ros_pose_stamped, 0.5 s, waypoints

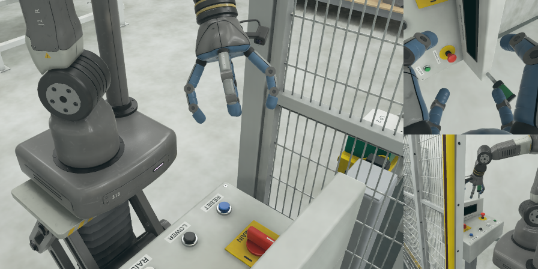R 351 54 1240, 52 -31 -79, 45 -69 57, 92, tips 0 -55 123, 50 0 123, 0 50 123, -50 0 123. Camera 648 -358 1568, -53 60 -60, 75 66 0
pose: {position: {x: 0.3510, y: 0.0540, z: 1.2402}, orientation: {x: 0.896, y: 0.306, z: 0.209, w: 0.245}}
gripper: {position: 0.0919}
thumb: {thumb_x: 0.0000, thumb_y: -0.0549, thumb_z: 0.1231}
index: {index_x: 0.0505, index_y: 0.0000, index_z: 0.1232}
middle: {middle_x: 0.0000, middle_y: 0.0505, middle_z: 0.1232}
ring: {ring_x: -0.0504, ring_y: 0.0000, ring_z: 0.1232}

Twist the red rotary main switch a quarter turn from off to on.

pose: {position: {x: 0.3389, y: 0.0721, z: 1.1426}, orientation: {x: 0.744, y: 0.603, z: 0.128, w: 0.257}}
gripper: {position: 0.0750}
thumb: {thumb_x: 0.0000, thumb_y: -0.0469, thumb_z: 0.1231}
index: {index_x: 0.0462, index_y: 0.0000, index_z: 0.1232}
middle: {middle_x: 0.0000, middle_y: 0.0461, middle_z: 0.1232}
ring: {ring_x: -0.0461, ring_y: 0.0000, ring_z: 0.1232}
